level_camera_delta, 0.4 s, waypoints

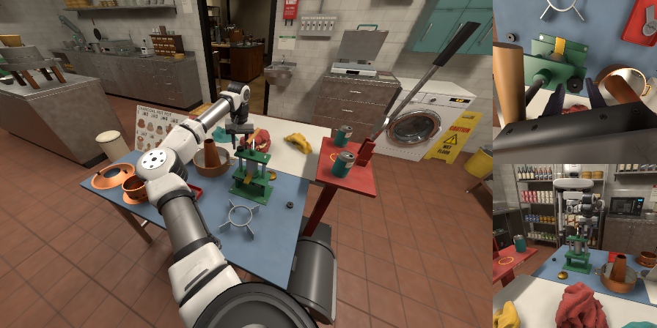R -27 410 592, 0 100 0, -100 0 -5, 40. Base. Head 7 41. Camera 676, 0 66 76, 100 0 0

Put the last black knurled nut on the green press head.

R500466499500496500500 B500500500
